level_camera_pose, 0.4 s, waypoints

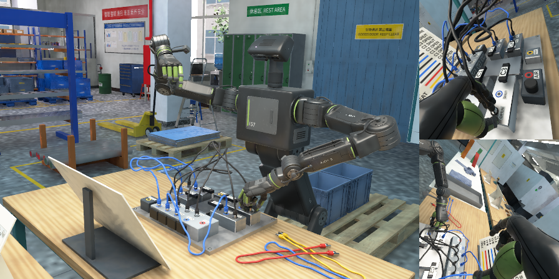R -120 139 1438, 11 97 -23, 39 -26 -88, 49, tips 15 3 124, 15 90 125, 6 44 74, -10 40 66, -21 39 59. L 164 537 1270, -8 97 22, 98 12 -18, 20, tips 15 -30 124, 24 -65 125, 6 -65 126, -10 -41 63, -21 -39 59. Base. Camera 612, 1 23 97, 100 -3 0
R470535610511597477539474412049t500500500i500500500m500500500r500500500l500500500 L541634567492597522598512482020t500500500i500500500m500500500r500500500l500500500 B500500500

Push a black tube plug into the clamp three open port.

L541633568492598520598511482021t500501500m500501500r500500502l500500501
